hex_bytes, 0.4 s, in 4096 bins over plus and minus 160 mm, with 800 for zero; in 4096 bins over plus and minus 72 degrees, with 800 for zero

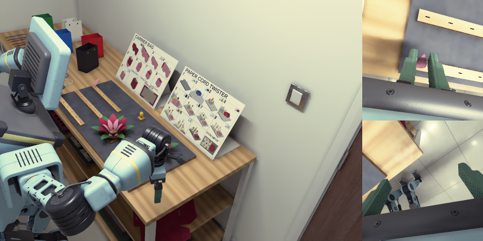R -19 854 739, 0 100 0, 25 0 -97, 110. L -563 964 1496, 32 91 25, 63 -1 -77, 19. Base. Camera 1062, 5 61 79, 100 -9 0

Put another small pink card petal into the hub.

80080080080080080000083E85278B82E80D7A7D48800800800
